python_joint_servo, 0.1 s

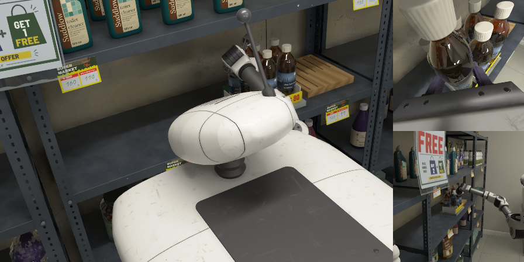R joints 67 107 -83 64 -115 62 45, 888 -466 1181, 61 -55 -57, -66 -75 2, 60. Torso joints 626. Base. Camera -370 279 1881, 78 -32 -54, -44 -89 -10
arm.servo_j([1.174, 1.871, -1.445, 1.111, -2.003, 1.089, 0.780])
arm.gripper.move(0.060)
torso.move(0.626)
base.move(0.000, 0.000, 0.000)

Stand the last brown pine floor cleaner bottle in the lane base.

arm.servo_j([1.206, 1.820, -1.480, 1.188, -2.068, 1.049, 0.857])
arm.gripper.move(0.050)
